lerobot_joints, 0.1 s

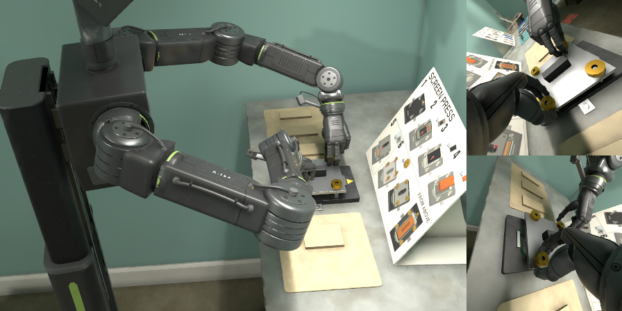R joints 72 33 -98 113 41 -53 50, 454 -1 55, -1 -1 -100, 72 69 -1, 30, tips 9 18 104, 20 60 105, 5 60 105, -8 35 48, -18 35 44. L joints 76 27 -94 62 119 -61 -75, 573 90 55, 0 2 -100, 12 99 2, 29, tips 14 -18 105, 19 -60 105, 4 -59 105, -8 -35 48, -18 -35 44. Torso joints 772. Base. Camera 144 -1103 992, 12 80 -59, 98 -19 -7
{"right_j1.pos": 72.3, "right_j2.pos": 33.4, "right_j3.pos": -98.2, "right_j4.pos": 113.4, "right_j5.pos": 41.0, "right_j6.pos": -53.5, "right_j7.pos": 50.5, "right_grip.pos": 37, "right_thumb_x.pos": 9.1, "right_thumb_y.pos": 17.5, "right_thumb_z.pos": 104.3, "right_index_x.pos": 19.8, "right_index_y.pos": 59.9, "right_index_z.pos": 105.4, "right_middle_x.pos": 5.3, "right_middle_y.pos": 60.1, "right_middle_z.pos": 105.4, "right_ring_x.pos": -8.0, "right_ring_y.pos": 34.8, "right_ring_z.pos": 47.8, "right_little_x.pos": -18.4, "right_little_y.pos": 34.6, "right_little_z.pos": 43.5, "left_j1.pos": 76.2, "left_j2.pos": 26.8, "left_j3.pos": -93.6, "left_j4.pos": 61.5, "left_j5.pos": 119.3, "left_j6.pos": -61.2, "left_j7.pos": -74.5, "left_grip.pos": 36, "left_thumb_x.pos": 14.1, "left_thumb_y.pos": -17.6, "left_thumb_z.pos": 104.6, "left_index_x.pos": 19.4, "left_index_y.pos": -59.9, "left_index_z.pos": 105.4, "left_middle_x.pos": 4.2, "left_middle_y.pos": -58.8, "left_middle_z.pos": 105.4, "left_ring_x.pos": -8.3, "left_ring_y.pos": -34.7, "left_ring_z.pos": 48.0, "left_little_x.pos": -18.4, "left_little_y.pos": -34.7, "left_little_z.pos": 43.5, "t1.pos": 771.9, "forward.pos": 0.0, "left.pos": 0.0, "turn_left.pos": 0.0}

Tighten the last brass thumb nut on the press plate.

{"right_j1.pos": 81.1, "right_j2.pos": 33.1, "right_j3.pos": -106.4, "right_j4.pos": 105.0, "right_j5.pos": 73.9, "right_j6.pos": -35.1, "right_j7.pos": 3.9, "right_grip.pos": 50, "right_thumb_x.pos": 11.6, "right_thumb_y.pos": 12.9, "right_thumb_z.pos": 104.2, "right_index_x.pos": 20.1, "right_index_y.pos": 65.7, "right_index_z.pos": 105.4, "right_middle_x.pos": 5.3, "right_middle_y.pos": 65.8, "right_middle_z.pos": 105.6, "right_ring_x.pos": -8.0, "right_ring_y.pos": 33.8, "right_ring_z.pos": 51.8, "right_little_x.pos": -18.4, "right_little_y.pos": 33.6, "right_little_z.pos": 47.0, "left_j1.pos": 81.3, "left_j2.pos": 34.5, "left_j3.pos": -103.9, "left_j4.pos": 79.6, "left_j5.pos": 105.9, "left_j6.pos": -37.1, "left_j7.pos": -33.4, "left_grip.pos": 52, "left_thumb_x.pos": 13.0, "left_thumb_y.pos": -12.3, "left_thumb_z.pos": 104.6, "left_index_x.pos": 19.3, "left_index_y.pos": -65.7, "left_index_z.pos": 105.4, "left_middle_x.pos": 4.7, "left_middle_y.pos": -65.5, "left_middle_z.pos": 105.4, "left_ring_x.pos": -8.2, "left_ring_y.pos": -33.6, "left_ring_z.pos": 52.5, "left_little_x.pos": -17.9, "left_little_y.pos": -33.1, "left_little_z.pos": 46.6, "t1.pos": 771.9, "forward.pos": 0.1, "left.pos": 0.0, "turn_left.pos": 0.0}
